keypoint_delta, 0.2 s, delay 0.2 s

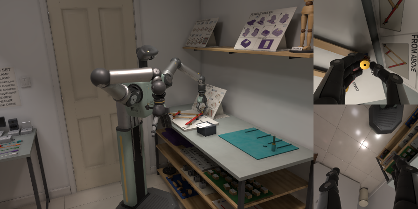R -6 504 1293, 0 100 -1, 52 1 85, 126, tips 0 -75 145, 23 74 147, 0 74 147, -23 74 147. L 393 728 2295, 0 100 0, 100 0 0, 20, tips 0 18 145, 23 -13 146, 0 -20 147, -23 -14 145. Base. Camera 800, -1 27 96, 100 5 0

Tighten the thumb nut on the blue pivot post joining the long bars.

R500500500 L499501500476499479524499518t500496498i500499500m500508498r500499500 B500500500
